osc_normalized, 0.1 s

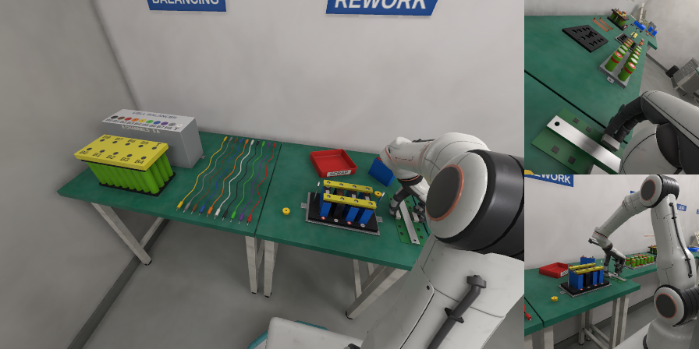R 584 -240 23, 0 -1 -100, -1 -100 1, 69, tips 21 19 177, 33 109 178, 9 109 178, -14 60 80, -31 60 73. Base. Camera 23 174 626, 72 16 -67, 22 -98 0

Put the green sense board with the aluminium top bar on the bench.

[0.000, 0.000, 0.000, 0.000, 0.000, 0.000, 0.01, 0.000, -0.069, 0.006, 0.000, 0.032, 0.006, 0.000, 0.032, 0.006, 0.000, 0.000, 0.000, 0.000, 0.000, 0.000, 0.000, 0.000, 0.000]
